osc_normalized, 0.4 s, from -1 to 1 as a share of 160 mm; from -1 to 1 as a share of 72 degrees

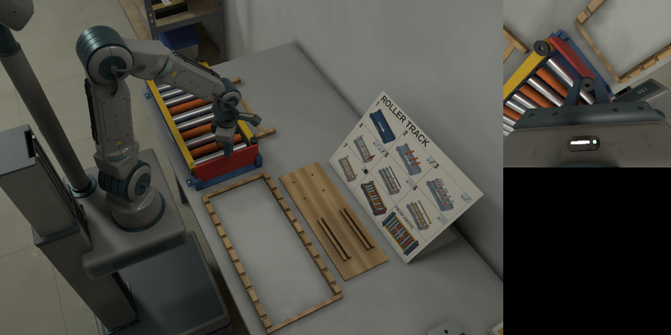R 376 36 939, 0 -1 -100, -55 -84 1, 26. Base. Camera 86 -785 1967, 25 56 -79, 91 -41 0

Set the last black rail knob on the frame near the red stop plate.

[-0.061, 0.114, 0.001, -0.005, -0.003, -0.011, 0.71, 0.000, 0.000, 0.000]
